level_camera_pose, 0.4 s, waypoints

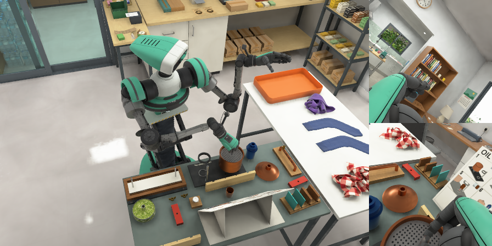R 279 1267 1071, 18 96 23, 78 0 -63, 1, tips 15 33 124, 16 55 126, 6 45 63, -10 43 56, -22 42 51. L 501 862 1297, 54 -2 -84, -79 33 -52, 96, tips 15 12 123, 21 -106 124, 4 -106 125, -13 -107 122, -28 -104 102. Base. Camera 1466, 0 71 71, 100 -1 0
R570817518518596523578500437001t500500500i500500500m500500500r500500500l500500500 L625715574554498416421533448096t500500500i500500500m500500500r500500500l500500500 B500500500

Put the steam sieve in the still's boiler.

R570829518518595524578501437000t503514496i502488495r500499500
